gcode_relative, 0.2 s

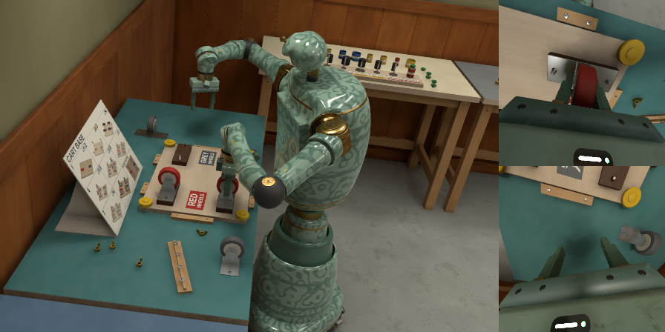R 393 -347 157, 1 0 -100, 99 15 1, 68. L 376 130 69, 0 0 -100, 29 96 0, 32. Base. Camera 773 1622 1073, -26 -82 -50, -97 23 12

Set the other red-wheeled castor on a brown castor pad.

T2 G91 G1 X0.4 Y0.0 Z-0.4 A0.0 B0.0 C0.2 S51.8
